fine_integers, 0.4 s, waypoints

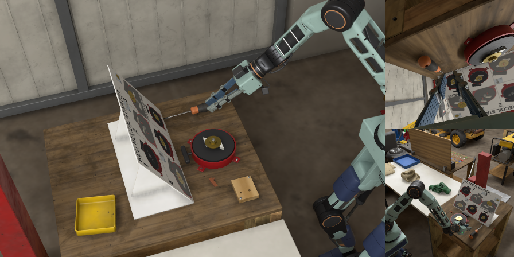R 527 -353 79, 79 -2 -61, 6 100 5, 22. Base. Camera 886 922 1434, -14 -65 -75, -97 26 -4
52694,-35274,7878,982,22225,207,2229,0,0,0

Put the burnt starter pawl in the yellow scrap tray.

55129,-27899,9409,3128,26532,203,2202,9,-2,-2
